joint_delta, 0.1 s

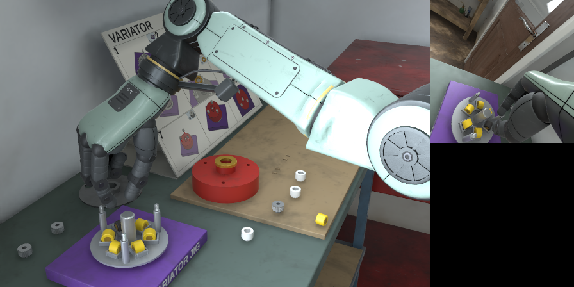R joints 15 23 84 37 -92 -75, 655 -26 902, 12 -3 -99, 43 90 3, 3, tips 19 40 149, 21 72 150, 8 53 89, -14 49 80. Torso joints 706. Camera 238 451 1278, 44 -79 -43, -88 -48 0

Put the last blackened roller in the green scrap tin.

R500498478499520486501t500500500i500500500m500500500r500500500
